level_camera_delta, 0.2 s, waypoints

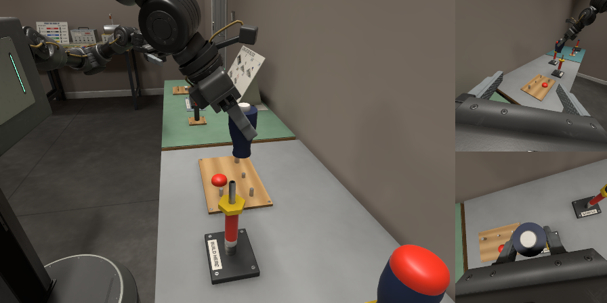R 36 194 429, 56 83 10, 17 0 -99, 51. L -191 172 962, 71 16 -68, -70 17 -69, 110. Camera 1286, 1 50 86, 100 -1 0

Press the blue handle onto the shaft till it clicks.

R486493456500502501490 L500500500500500500500
